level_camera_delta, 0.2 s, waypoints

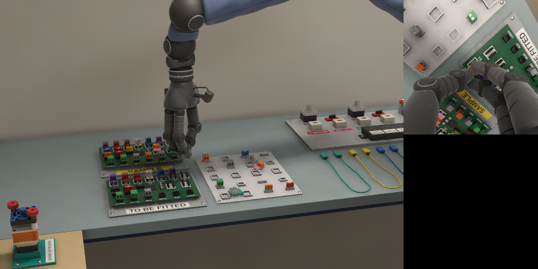R -48 694 1553, 3 99 -12, -54 -8 -84, 0, tips 0 -6 174, 15 9 177, -15 2 175. Base. Camera 774, 0 39 92, 100 1 0

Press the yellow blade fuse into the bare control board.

R449501468498503501500t500527483i500475487m500483490 B500500500
